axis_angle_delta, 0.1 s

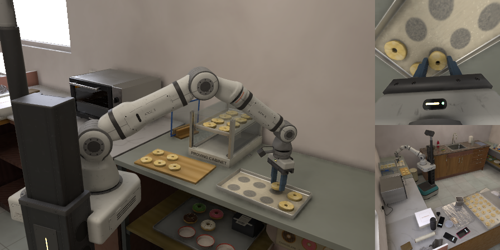R 408 -580 36, 0 1 -100, 78 63 0, 48. Base. Camera -822 -640 719, 88 32 -35, 34 -94 2

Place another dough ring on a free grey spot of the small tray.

position: 0.0 0.1 -1.2; rotation: 0.89 0.35 -0.29 0.1; gripper: 4.7
base: 0.0 0.0 0.0
